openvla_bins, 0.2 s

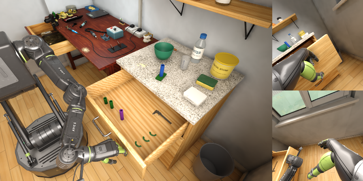R -412 216 339, 62 10 78, 39 82 -42, 96, tips 15 -12 123, 21 106 124, 4 106 125, -13 107 122, -28 104 102. L -71 296 652, 42 57 71, -82 57 2, 26, tips 15 -18 125, 15 -74 125, 7 -43 74, -10 -40 66, -21 -39 59. Camera 766, 0 -69 -73

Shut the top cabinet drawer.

127 128 128 128 128 128 255 128 128 128 128 128 128 128 128 128 128 128 128 128 128 128 139 121 134 128 128 128 69 128 128 128 128 128 128 128 128 128 128 128 128 128 128 128
